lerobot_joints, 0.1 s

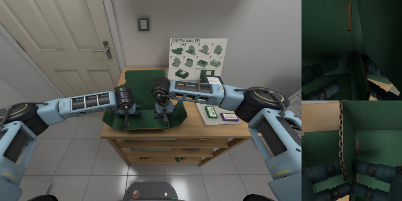R joints 84 25 -91 100 -102 98 164, 451 -85 30, 6 -21 -98, 0 98 -21, 0, tips 19 -7 108, 19 7 108, -19 7 108, -19 -7 108. L joints 76 39 -88 112 -126 89 166, 491 130 13, 36 12 -92, -6 99 11, 35, tips 19 26 110, 19 -26 110, -19 -26 110, -19 26 110. Torso joints 663. Base. Head 0 47. Camera 133 0 502, 68 0 -73, 0 -100 0
{"right_j1.pos": 84.3, "right_j2.pos": 25.0, "right_j3.pos": -91.4, "right_j4.pos": 99.9, "right_j5.pos": -102.5, "right_j6.pos": 97.6, "right_j7.pos": 164.3, "right_grip.pos": 0, "right_thumb_x.pos": 18.6, "right_thumb_y.pos": -7.1, "right_thumb_z.pos": 108.1, "right_index_x.pos": 18.6, "right_index_y.pos": 6.8, "right_index_z.pos": 108.0, "right_middle_x.pos": -18.6, "right_middle_y.pos": 7.0, "right_middle_z.pos": 107.6, "right_ring_x.pos": -18.6, "right_ring_y.pos": -6.8, "right_ring_z.pos": 108.3, "left_j1.pos": 75.6, "left_j2.pos": 38.6, "left_j3.pos": -87.7, "left_j4.pos": 111.9, "left_j5.pos": -125.6, "left_j6.pos": 88.9, "left_j7.pos": 166.0, "left_grip.pos": 31, "left_thumb_x.pos": 18.6, "left_thumb_y.pos": 25.6, "left_thumb_z.pos": 110.1, "left_index_x.pos": 18.6, "left_index_y.pos": -25.8, "left_index_z.pos": 110.1, "left_middle_x.pos": -18.6, "left_middle_y.pos": -25.7, "left_middle_z.pos": 110.0, "left_ring_x.pos": -18.6, "left_ring_y.pos": 25.5, "left_ring_z.pos": 110.2, "t1.pos": 662.7, "forward.pos": 0.0, "left.pos": 0.0, "turn_left.pos": 0.0, "pan.pos": -0.1, "tilt.pos": 47.0}

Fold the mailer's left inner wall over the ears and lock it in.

{"right_j1.pos": 84.3, "right_j2.pos": 24.9, "right_j3.pos": -91.5, "right_j4.pos": 99.8, "right_j5.pos": -102.5, "right_j6.pos": 97.7, "right_j7.pos": 164.3, "right_grip.pos": 0, "right_thumb_x.pos": 18.6, "right_thumb_y.pos": -1.2, "right_thumb_z.pos": 103.8, "right_index_x.pos": 18.6, "right_index_y.pos": -2.4, "right_index_z.pos": 101.1, "right_middle_x.pos": -18.6, "right_middle_y.pos": -1.3, "right_middle_z.pos": 101.1, "right_ring_x.pos": -18.6, "right_ring_y.pos": 2.2, "right_ring_z.pos": 100.7, "left_j1.pos": 75.6, "left_j2.pos": 38.6, "left_j3.pos": -87.7, "left_j4.pos": 111.8, "left_j5.pos": -125.6, "left_j6.pos": 88.9, "left_j7.pos": 166.0, "left_grip.pos": 32, "left_thumb_x.pos": 18.6, "left_thumb_y.pos": 27.6, "left_thumb_z.pos": 110.9, "left_index_x.pos": 18.6, "left_index_y.pos": -26.9, "left_index_z.pos": 109.6, "left_middle_x.pos": -18.6, "left_middle_y.pos": -26.3, "left_middle_z.pos": 110.3, "left_ring_x.pos": -18.6, "left_ring_y.pos": 26.1, "left_ring_z.pos": 110.5, "t1.pos": 662.7, "forward.pos": 0.0, "left.pos": 0.0, "turn_left.pos": 0.0, "pan.pos": 0.0, "tilt.pos": 47.0}
